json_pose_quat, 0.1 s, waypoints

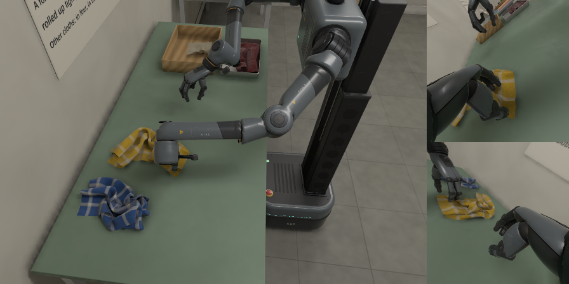R 550 129 125, 9 18 -98, 93 33 14, 34, tips 17 22 123, 26 72 125, 6 72 125, -13 40 67. L 590 408 40, 2 -7 -100, -20 98 -7, 52, tips 17 -12 123, 27 -82 125, 6 -81 125, -13 -40 67. Base. Camera 390 1151 963, 5 -68 -73, -100 -8 1
{"right": {"position": [0.550, 0.129, 0.125], "rotation": [0.014, -0.569, -0.817, -0.098], "gripper": 0.034, "thumb": [0.017, 0.022, 0.123], "index": [0.026, 0.072, 0.125], "middle": [0.006, 0.072, 0.125], "ring": [-0.013, 0.040, 0.067]}, "left": {"position": [0.590, 0.408, 0.040], "rotation": [0.007, -0.103, 0.994, -0.036], "gripper": 0.052, "thumb": [0.017, -0.012, 0.123], "index": [0.027, -0.082, 0.125], "middle": [0.006, -0.081, 0.125], "ring": [-0.013, -0.040, 0.067]}, "base": [0.000, 0.000, 0.000]}

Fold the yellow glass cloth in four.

{"right": {"position": [0.550, 0.130, 0.125], "rotation": [0.012, -0.570, -0.816, -0.096], "gripper": 0.035, "thumb": [0.017, 0.021, 0.124]}, "left": {"position": [0.590, 0.408, 0.036], "rotation": [0.008, -0.103, 0.994, -0.035], "thumb": [0.017, -0.013, 0.123], "middle": [0.006, -0.081, 0.126]}}
